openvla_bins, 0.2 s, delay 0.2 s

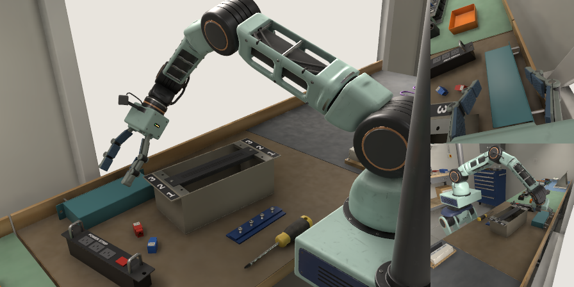R -251 73 1139, -49 87 -10, -65 -29 70, 103. Base. Camera 639, -6 -90 -44

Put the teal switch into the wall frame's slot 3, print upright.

124 144 130 127 128 128 190 128 128 128
